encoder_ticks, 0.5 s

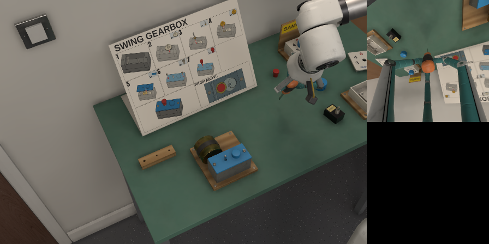R joints 109 44 -113 117 -113 78 -141, 539 -181 196, 46 -19 -87, 73 64 25, 24, tips 0 -21 198, 17 12 199, -12 6 198. Torso joints 449. Base. Camera -60 374 1055, 57 -22 -79, -44 -89 -7
3283,2544,763,3377,762,2938,444,24,0,-21,198,17,12,199,-12,6,198,449,0,0,2048

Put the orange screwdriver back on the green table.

3239,2534,745,3372,710,2916,475,10,0,8,187,-14,-16,182,14,-11,185,449,0,0,2048
